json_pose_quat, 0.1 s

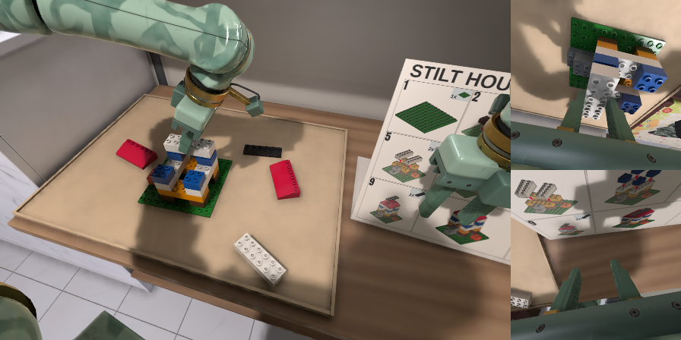R 497 -126 131, 0 0 -100, 23 -97 0, 43. L 462 318 119, -9 41 -91, -97 -23 0, 30. Base. Head 27 48. Camera 195 36 441, 60 30 -74, 45 -89 0
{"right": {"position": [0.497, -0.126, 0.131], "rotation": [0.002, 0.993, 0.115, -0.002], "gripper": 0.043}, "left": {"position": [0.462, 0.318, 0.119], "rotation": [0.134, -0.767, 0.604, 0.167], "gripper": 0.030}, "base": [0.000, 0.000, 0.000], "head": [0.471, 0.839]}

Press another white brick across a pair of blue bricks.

{"left": {"position": [0.461, 0.319, 0.111], "rotation": [0.127, -0.768, 0.604, 0.168], "gripper": 0.021}, "head": [0.470, 0.839]}
